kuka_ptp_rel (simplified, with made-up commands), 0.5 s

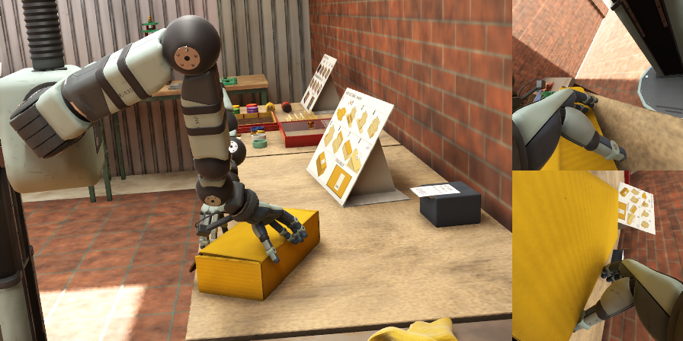R joints 121 24 12 127 -11 47 -94, 476 -177 72, 47 -32 -82, 59 81 2, 81, tips 12 -10 103, 17 91 103, 3 89 105, -11 90 102. L joints 112 11 30 108 -3 -25 -116, 352 17 43, 2 -3 -100, 56 83 -2, 81, tips 13 11 103, 18 -88 105, 4 -90 105, -13 -89 102. Torso joints 742. Base. Camera 262 -1328 537, 14 96 -25, 98 -16 -7

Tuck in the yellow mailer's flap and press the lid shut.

R: PTP_REL {A1 0.14, A2 0.05, A3 -0.03, A4 0.27, A5 -0.04, A6 0.19, A7 -0.08}
R: SET_index({index_x 1.0, index_y -0.6, index_z 0.4})
L: PTP_REL {A1 -0.41, A2 3.40, A3 -2.87, A4 7.59, A5 -3.27, A6 11.06, A7 -8.31}
L: SET_ring({ring_x 0.8, ring_y -1.4, ring_z -0.1})
